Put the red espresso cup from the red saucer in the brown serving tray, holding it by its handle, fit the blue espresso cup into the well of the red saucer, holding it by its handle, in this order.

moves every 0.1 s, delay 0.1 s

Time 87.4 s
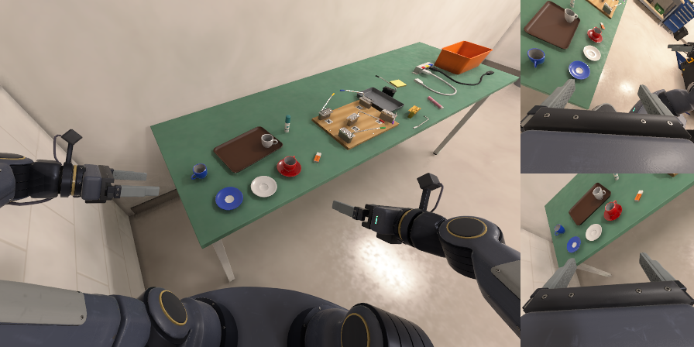C551 R562612320468565569593534511110e569538212 L437602332575556535561460432110e429530254

hold
L505502503500500501500
L512506509500499502494
L519510515500499502500
L525512520500499503490
L530516524500498505500
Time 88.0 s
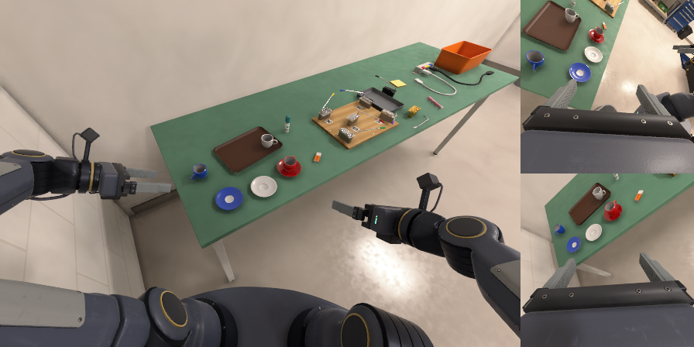C551 R562612320468565569593534511110e569538212 L443605337574558536563461433100e428530255

L534518527501498505495
L538519529501498505500
L539520531501498506495
L537520531501498506500
L537519530501498506495
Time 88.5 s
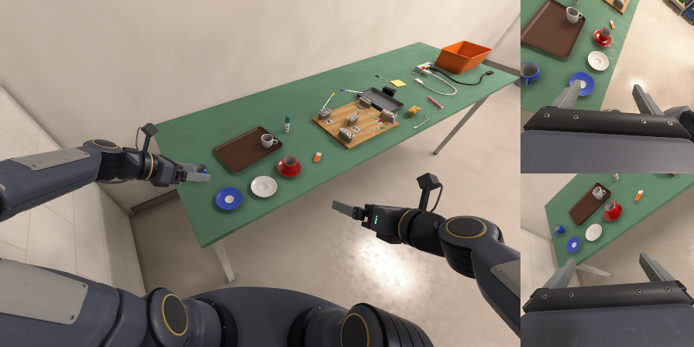C551 R562612320468565569593534511110e569538212 L463616353566564538569468434090e423533265

L538519530501497505500
L539519531501497505496
L538519531501498506500
L537519530501498506495
L537519530501498505500
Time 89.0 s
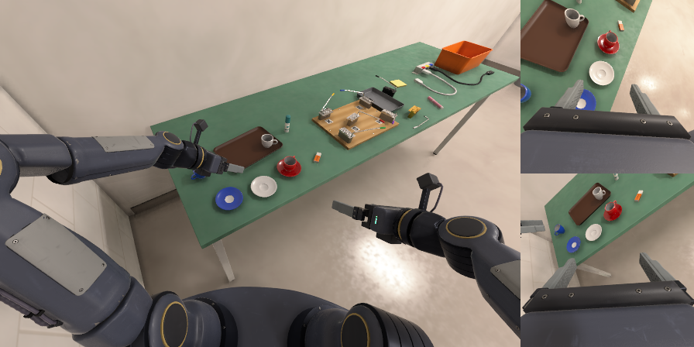C551 R562613320468565569593534511110e569538211 L484627369558571541574476437076e422538286

L537519530501498505495
L538520531501497506500
L538520531501497506496
L537519530501498506500
L536518530501498506495
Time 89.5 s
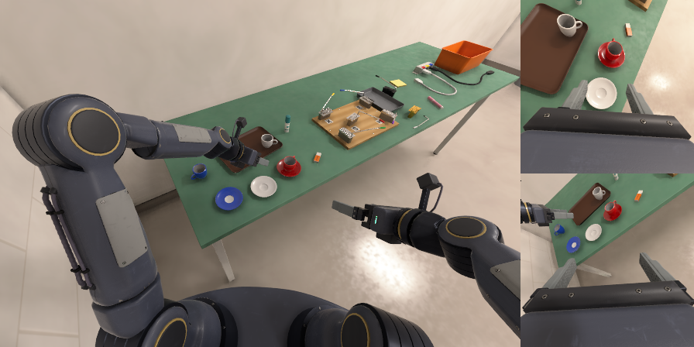C551 R562613320468565569593534511110e569538211 L505638386549576544578485439067e442543307

L537519530501498505500
R500499498 L537519530501498505495
L537519530501498506500
L536518529501498506497
L533517527501498505500
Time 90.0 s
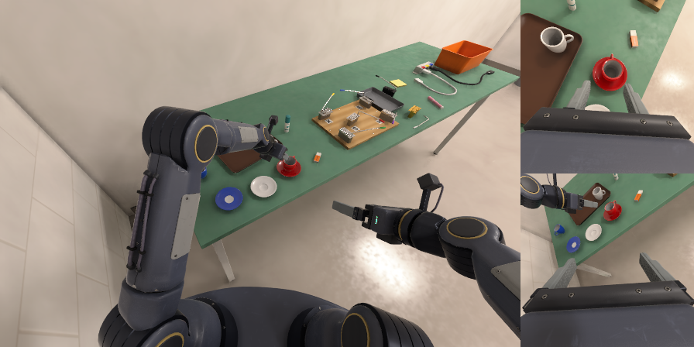C551 R562612320468565569593534511110e569538211 L528650404538580546581495442054e478558319

L529514524501498504500
L523511519501498503500
L518509515501499503500
L510505509
L504502503501499500497
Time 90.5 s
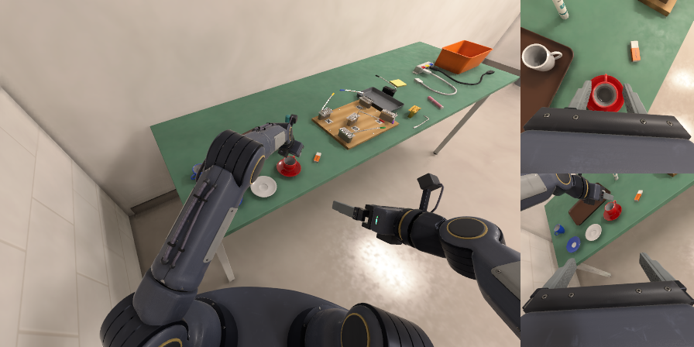C551 R562613320468565569593534511110e569538211 L540656413532582547583500444054e492571321

L499499500500499500497
L499498499500500500500
hold
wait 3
L498499499
L498498499
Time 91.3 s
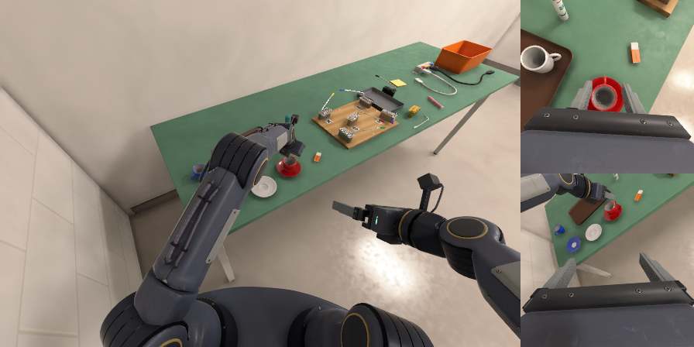C551 R562613320468565569593534511110e569538211 L540657413532582548583500444051e493572321

L498498499
hold
hold
L500501500500500500494
L502507504500499500500
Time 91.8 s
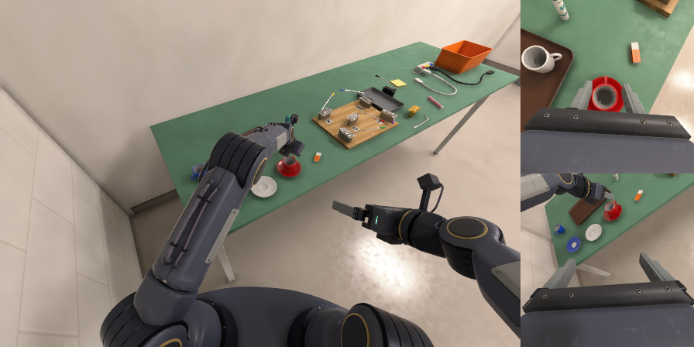C551 R562613320468565569593534511110e569538211 L540656413532582548583500444051e493572321

L504515510500498500484
L506524514500498500500
L508528517500498500481
L507525515
L506520511
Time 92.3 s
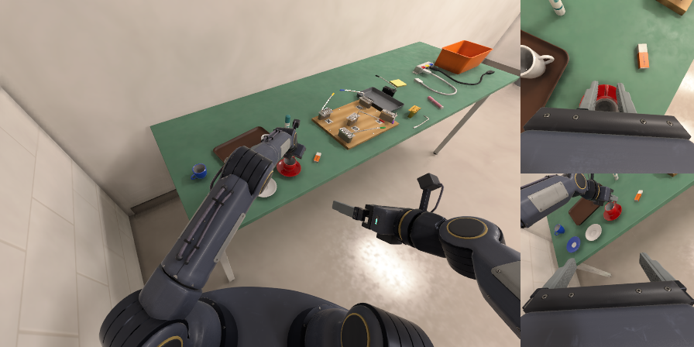C551 R562613320468565569593534511110e569538211 L544669421530582548585500447031e497589327

L504514507
L502509504
hold
hold
hold
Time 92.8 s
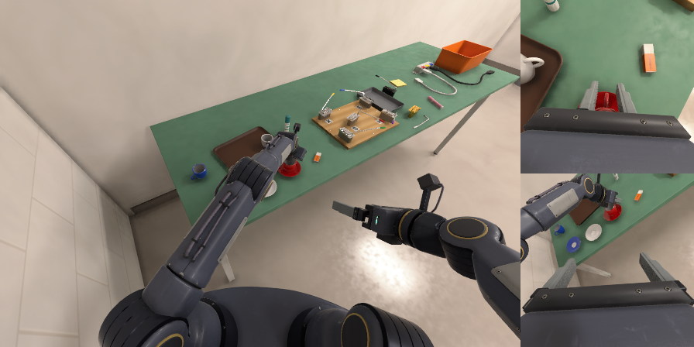C551 R562613320468565569593534511110e569538211 L545674423530582548585500447031e497596328

hold
L499499499500500500469
hold
hold
hold
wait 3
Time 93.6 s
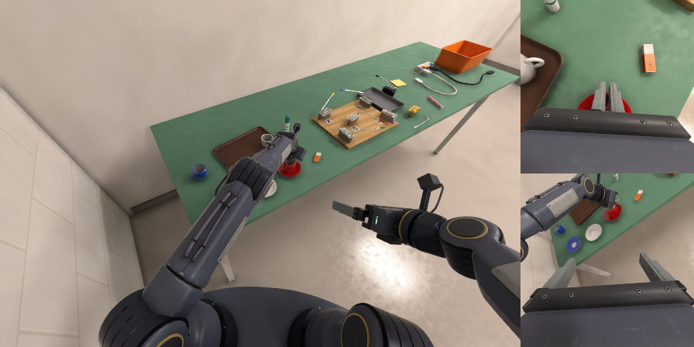C551 R562613320468565569593534511110e569538211 L545674423530582548585500447006e497596328

hold
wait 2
L499492500
L498484500
L494476501501499500500
L487474502500498500500
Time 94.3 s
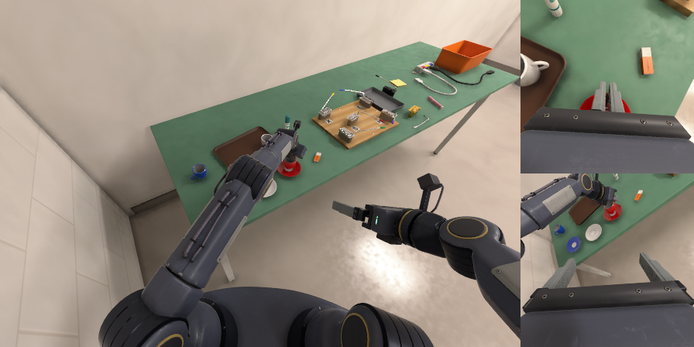C551 R562613320468565569593534511110e569538211 L544668424530582549585500447005e497592328

L474478506500496500500
L461488510500494500500
L454495513500493500500
L452498513500493500500
L452499512500493500500e476494509
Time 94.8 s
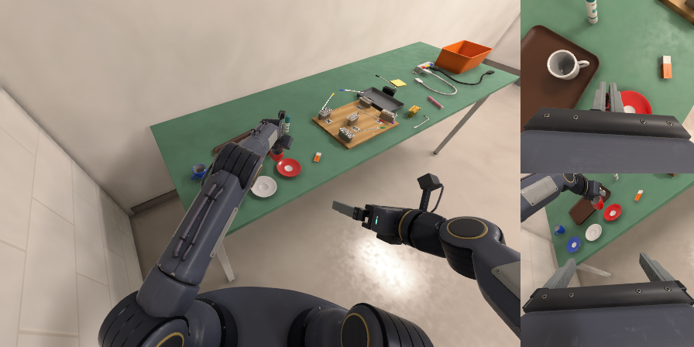C551 R562612320468565569593534511110e569538211 L527662429525582551590500456005e491585329

L451498513500493500500e476496509
L451498513500493500500
L452499512500493500500
L452500512500493500500
L455502512500493500500
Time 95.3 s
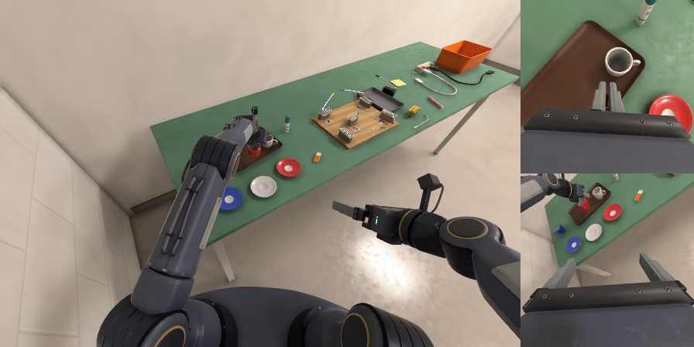C551 R562613320468565569593534511110e569538211 L501662437518582554595500468005e479583333

L462505510500495500500
L470508507500496501500
L478509505
L485507503500499500500
L492503501
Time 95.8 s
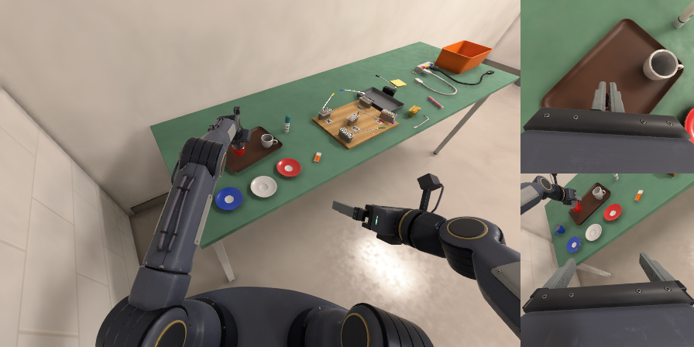C551 R562613320468565569593534511110e569538211 L483667442514582555597501475005e470588337

L497500500
hold
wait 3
L500499498
L501499498
hold
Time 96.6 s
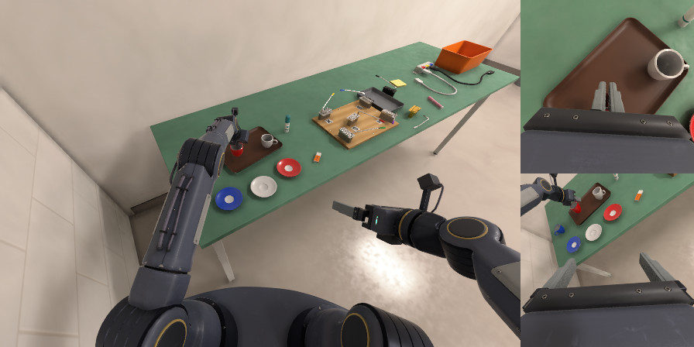C551 R562612320468565569593534511110e569538211 L483667442514582555597500475005e470588338

hold
hold
L499506499
L498513499
L499515499500499500500
L499511499
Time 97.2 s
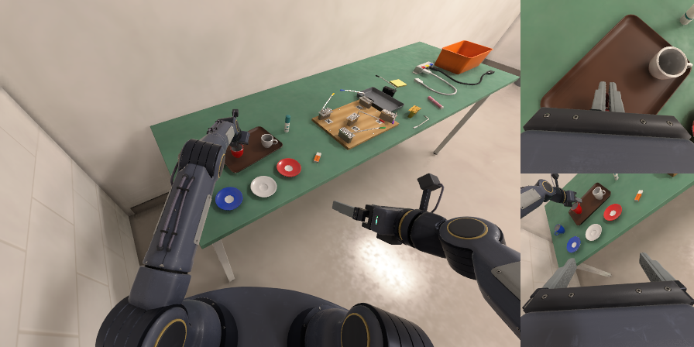C551 R562612320468565569593534511110e569538211 L483670442514582555597500475005e470590338

L499507499
L499505499
L500502499
hold
hold
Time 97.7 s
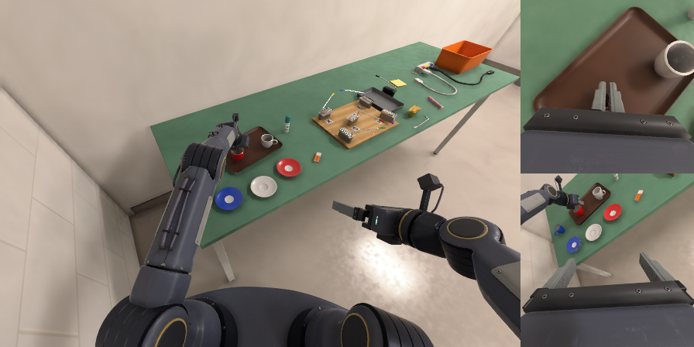C551 R562612320468565569593534511110e569538211 L483674442513582555597500476005e470593339

L500501499500500499525
hold
L499501499500500500500
hold
hold
L500498499
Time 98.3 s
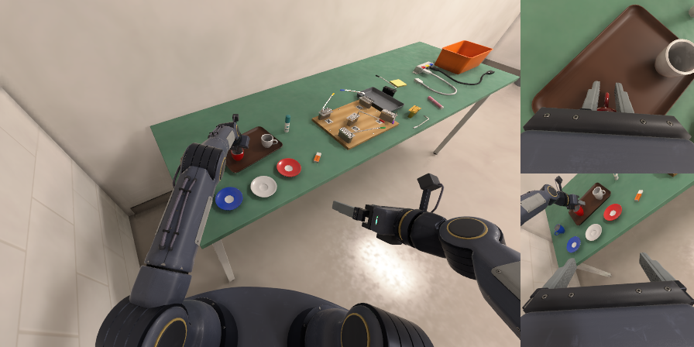C551 R562613320468565569593534511110e569538211 L483675442514582555597500476030e470593339

hold
hold
hold
L498491495
L497482490
L497474485
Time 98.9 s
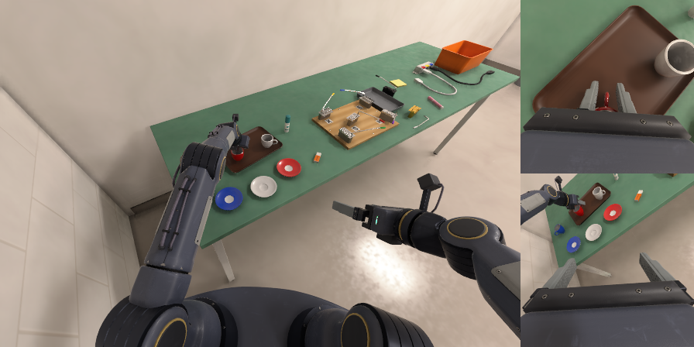C551 R562613320468565569593534511110e569538211 L482672441514582555597500476030e470588337

L495470481
L489466475499502500500
L482467470499503500505
L473477466499505500500
L466490463498508501509
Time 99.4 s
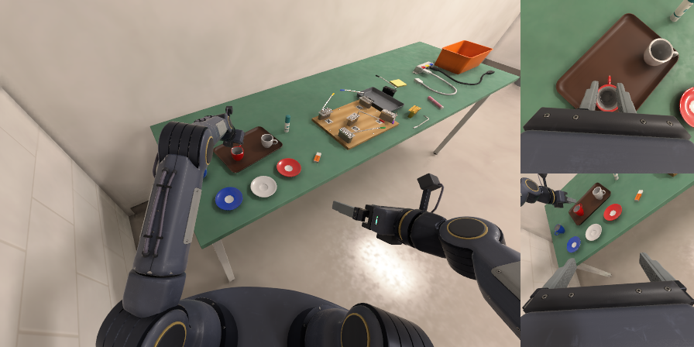C551 R562613320468565569593534511110e569538211 L476656428515582555596500473030e461565328

L462498464498509501500
L460500465498509500504
L459501464498510500500
L461502465498510501504
L461502465498509501500e457493481
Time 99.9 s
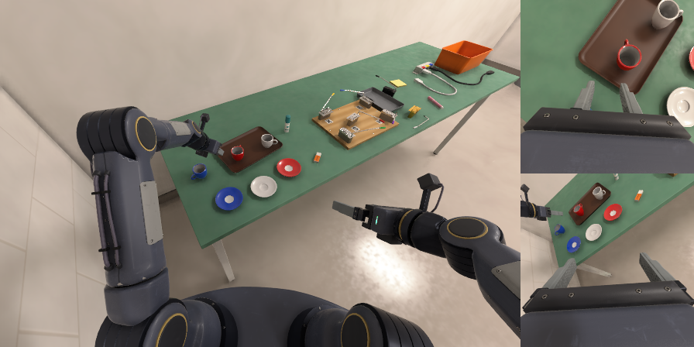C551 R562612320468565569593534511110e569538211 L457655411522584550591500458043e441556321

L462501466498509500503
L466501469498508500500
L472501474498507501500
L478500480499505501500
L484500484499504500500
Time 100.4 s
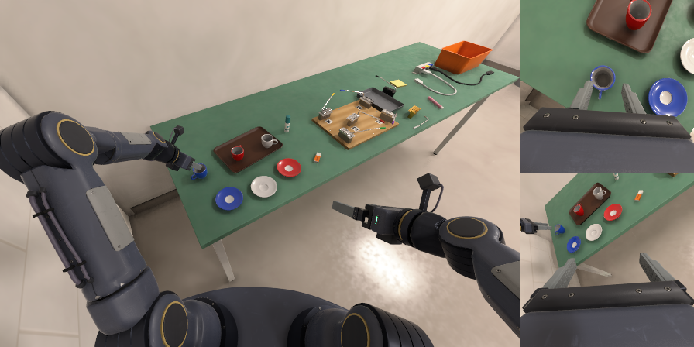C551 R562613320468565569593534511110e569538211 L437656394529586543583500444050e421553310

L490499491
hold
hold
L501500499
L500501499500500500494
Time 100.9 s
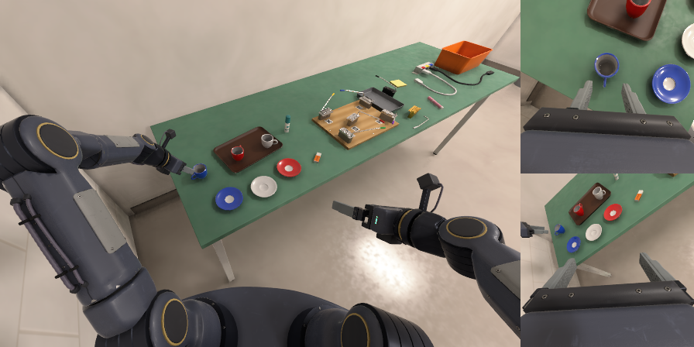C551 R562613320468565569593534511110e569538211 L433656391530586541581500441050e419553309

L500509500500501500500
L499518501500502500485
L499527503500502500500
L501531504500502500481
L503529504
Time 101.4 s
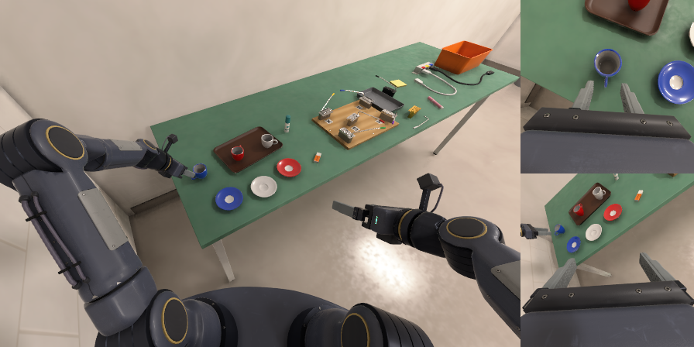C551 R562613320468565569593534511110e569538211 L433664392531586540580500440039e417558313

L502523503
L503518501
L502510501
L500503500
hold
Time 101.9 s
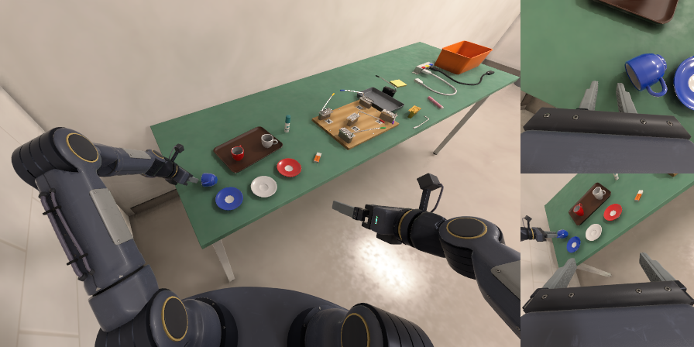C551 R562613320468565569593534511110e569538211 L434676393531586540579499439031e415566318

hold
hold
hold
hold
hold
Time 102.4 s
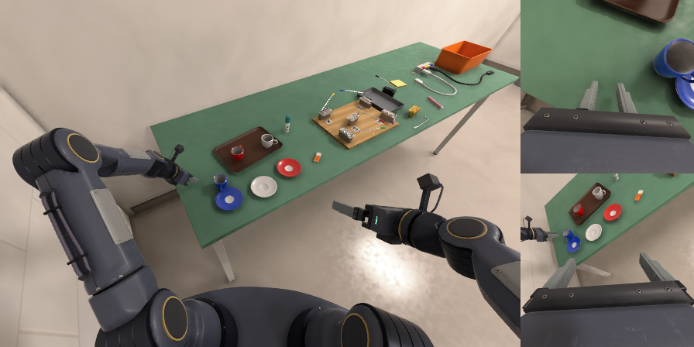C551 R562613320468565569593534511110e569538211 L434676394531586540579500439031e415567318

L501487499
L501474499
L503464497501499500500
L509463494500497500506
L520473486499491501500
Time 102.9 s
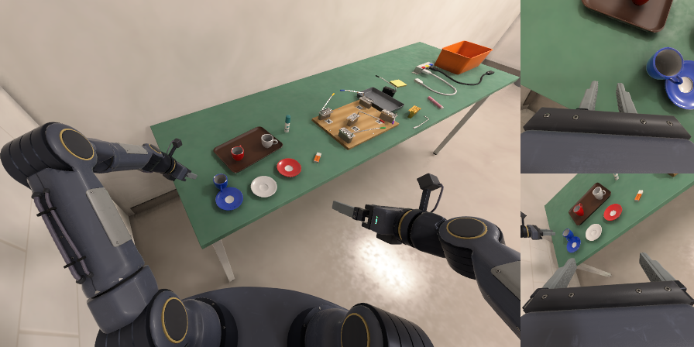C551 R562613320468565569593534511110e569538211 L435665393531586541580500440031e419557313

L532485479499485501513
L537491475499483500500
L538494475499483500515
L534496477500484500500
L530496479500486501503
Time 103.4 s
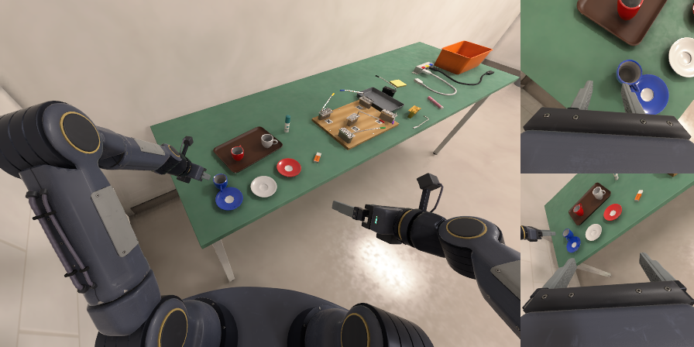C551 R562613320468565569593534511110e569538211 L450658383519587546592500462049e434545308

L522496483499489501500
L518497487499492500500
L509499493500496500500
L503500497
hold
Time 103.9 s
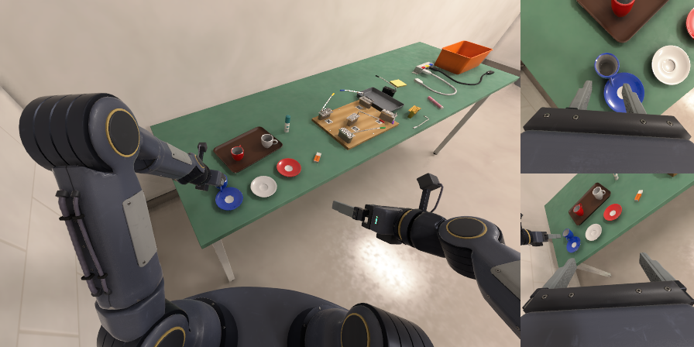C551 R562613320468565569593534511110e569538211 L461656375510587548598500479052e450540304

hold
L502500499500496500497
L503502499500491500493
L505504499500488500500
L505505499500486500491
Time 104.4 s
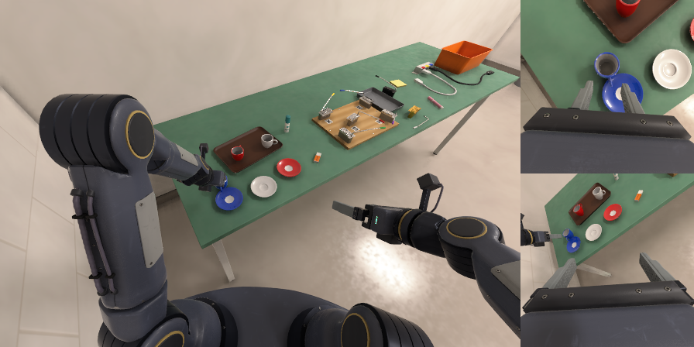C551 R562613320468565569593534511110e569538211 L463658375505587549600500491045e459540304

L506508499500485500500
L506511500500485500495
L504519502500487500500
L502527504500491500497
L500529504500495500500
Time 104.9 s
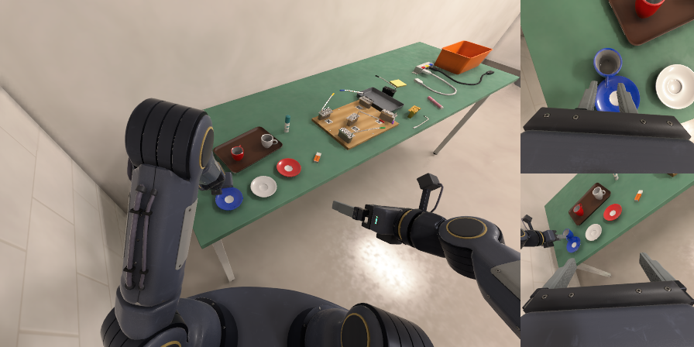C551 R562613320468565569593534511110e569538211 L465667376493587548599500515031e475548310

L499523503e489514520
L499515502e487509514
L499509501e490507509
L500504500e495503504
hold
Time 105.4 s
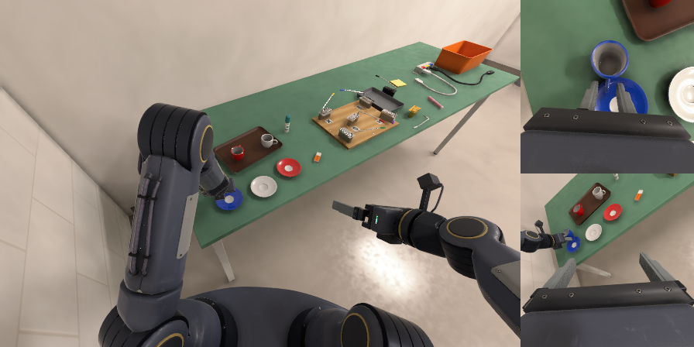C551 R562612320468565569593534511110e569538211 L466675377492587548599500517031e471552316

hold
L499499499500500500469
hold
hold
hold
hold
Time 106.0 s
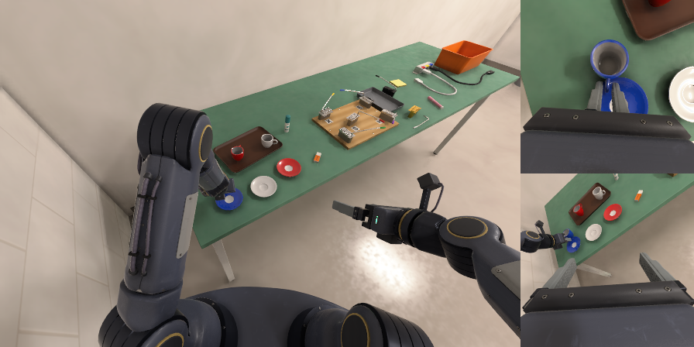C551 R562612320468565569593534511110e569538211 L465675377492587548599500517008e471552316

hold
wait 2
L500492499
L501483499
L505475501500501500500
L511472504500503500500
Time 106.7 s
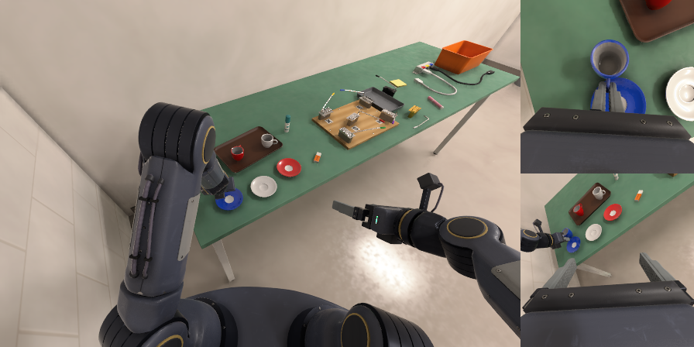C551 R562612320468565569593534511110e569538211 L466670377492587548599500516005e477549311

L526477509501507500500
L540485513501510501500
L546493515500511501500
L550497516500512500500
L550499517501512499500
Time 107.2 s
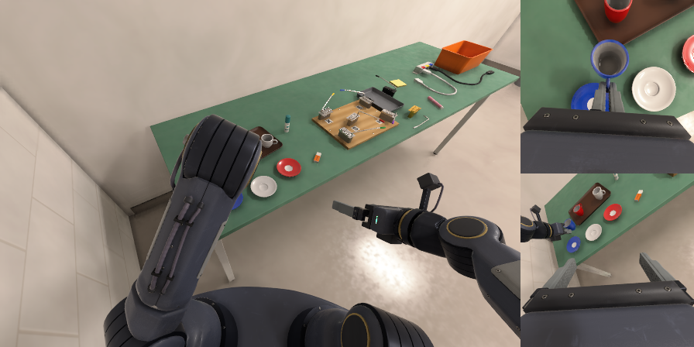C551 R562612320468565569593534511110e569538211 L482662382498587548600500503005e492551304

L550499517501512499500
L549499515500513500500
L550499515500513500500
L549499516501512499500
L547500515501511499500
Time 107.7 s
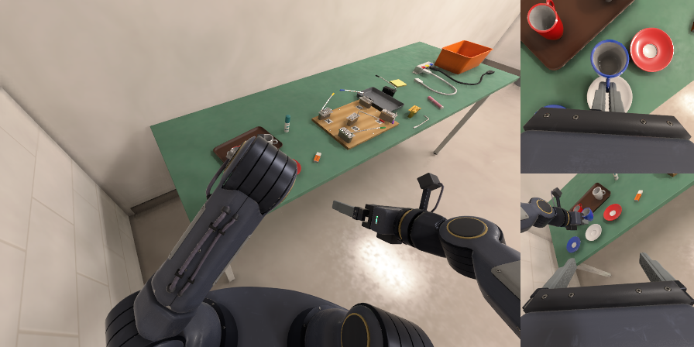C551 R562612320468565569593534511110e569538211 L512662392511588547597500477005e505563304

L540502512500509499500
L533503510500507500500
L524504508501505500500
L517505505501503499500
L508503502
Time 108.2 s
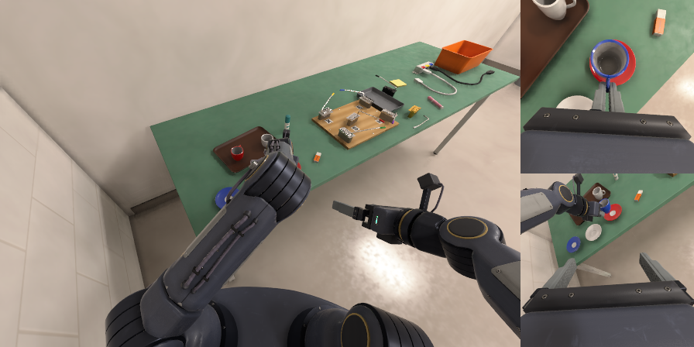C551 R562612320468565569593534511110e569538211 L531664398517588545593500464005e510572306

L502500500
hold
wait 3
L498499500
hold
hold
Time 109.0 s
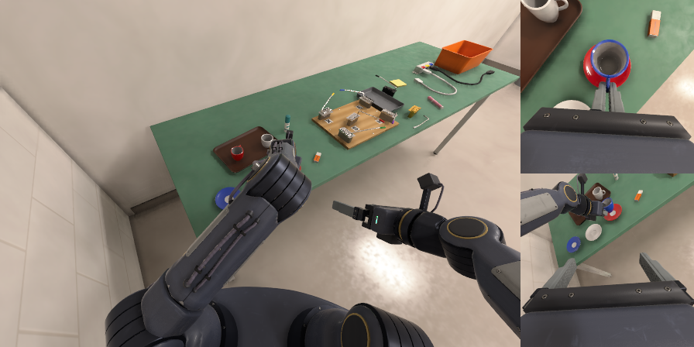C551 R562612320468565569593534511110e569538211 L532665399518587545593500463005e511572306

L499498499
hold
L499500500
L500506502500501500500
L501513504
L501514503
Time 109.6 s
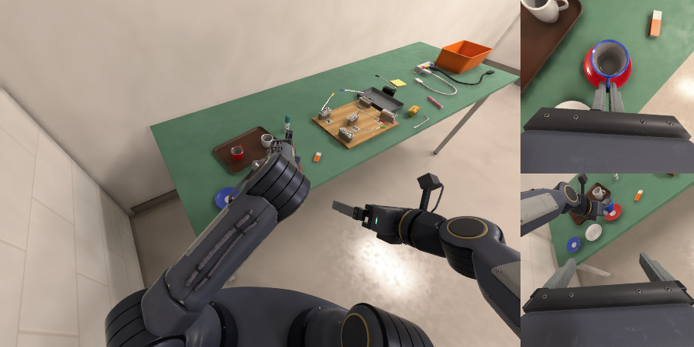C551 R562612320468565569593534511110e569538211 L532666399518587545593500463005e510573307

L500512501
L499508500
L499506499
L500504499
L500503500
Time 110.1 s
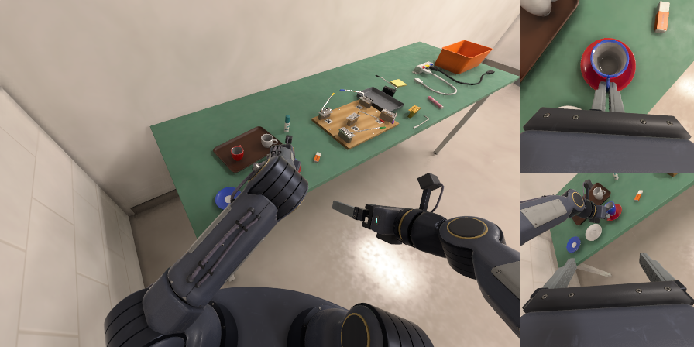C551 R562612320468565569593534511110e569538211 L533673400518587545593500463005e511577310

hold
hold
L499500498500500500525
hold
hold
